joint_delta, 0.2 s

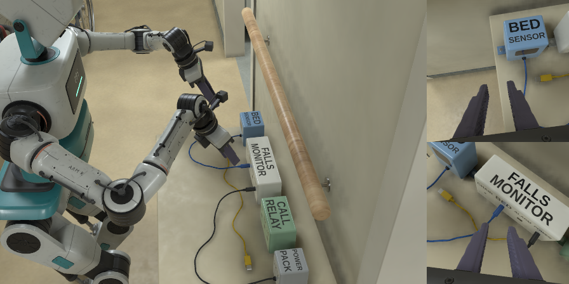R joints 74 36 -68 101 67 -81 28, 556 -103 110, 37 24 -90, 54 -84 0, 32. L joints 64 36 -55 112 53 -104 61, 526 172 121, 42 2 -91, 4 -100 0, 32. Torso joints 273. Base. Camera 487 -1132 1026, 2 77 -64, 100 -6 -4

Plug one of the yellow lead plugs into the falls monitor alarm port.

R501477502467534517399500 B500500500
